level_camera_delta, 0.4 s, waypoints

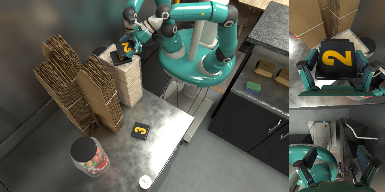R -97 857 905, 0 100 0, -81 0 58, 96. L -112 646 680, -76 59 -27, -33 0 94, 89. Camera 1049, -3 84 54, 100 3 0

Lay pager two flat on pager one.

R499501500500500500500 L468519489501499500490
